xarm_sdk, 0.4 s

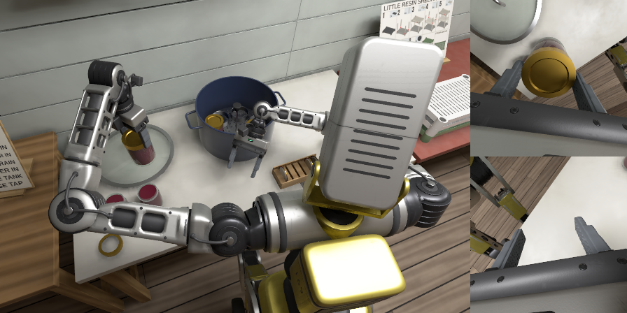R 334 137 144, -59 40 -70, 56 83 1, 76. L 363 440 331, 0 -2 -100, -64 -77 1, 73. Base. Camera -167 248 931, 58 -10 -81, -15 -99 2
right.set_servo_cartesian([334.5, 136.9, 144.4, 179.5, -45.4, 146.6])
right.set_gripper_position(587)
left.set_servo_cartesian([363.5, 439.8, 331.2, 179.4, -0.7, -40.0])
left.set_gripper_position(567)
base.move(0.0, 0.0, 0.0)

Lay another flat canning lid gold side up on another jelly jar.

right.set_servo_cartesian([334.0, 135.5, 144.4, 179.4, -45.4, 146.7])
left.set_servo_cartesian([363.7, 438.9, 333.3, 179.5, -0.7, -40.0])
left.set_gripper_position(506)
base.move(0.0, 0.0, -12.2)
